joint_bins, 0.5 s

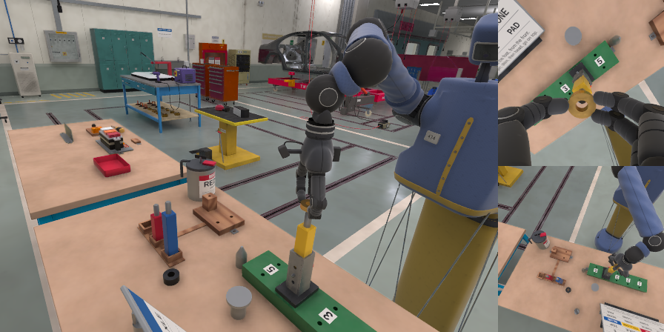R joints 121 -12 -126 56 -72 50 -91, 894 196 315, -2 0 -100, -40 -92 1, 34, tips 0 -29 158, 15 27 159, -15 27 160. Torso joints 822. Base. Camera 1261 673 657, -36 -85 -39, -93 38 5

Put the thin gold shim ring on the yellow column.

126 130 130 132 130 123 131 32 128 129 127 128 129 129 128 128 128 128 128 128 128
